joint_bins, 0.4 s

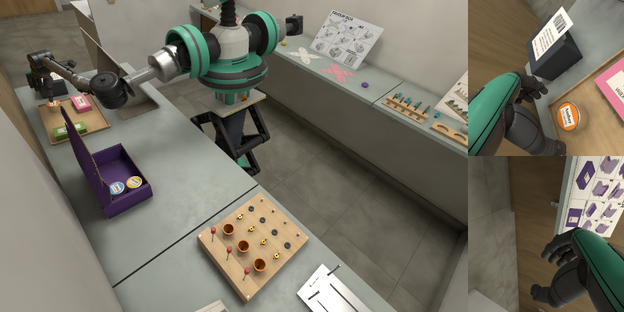R joints 16 90 -30 134 94 -21 -96, 437 -189 907, 80 12 -59, -25 95 -16, 44, tips 15 17 124, 21 76 125, 4 76 126, -13 77 121, -28 79 109. L joints -12 77 25 80 75 -54 -20, 465 655 910, -1 24 -97, -100 0 1, 80, tips 15 1 124, 21 -94 126, 4 -94 126, -13 -95 121, -28 -95 107. Torso joints 238. Base. Camera -715 704 1574, 45 -51 -73, -66 -74 11

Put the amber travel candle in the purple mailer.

128 128 128 128 128 128 128 118 128 128 128 128 128 128 128 128 128 128 128 128 128 128 128 133 126 107 123 129 145 128 157 128 118 128 128 137 128 128 137 128 128 138 128 128 137 130 128 128 128 128
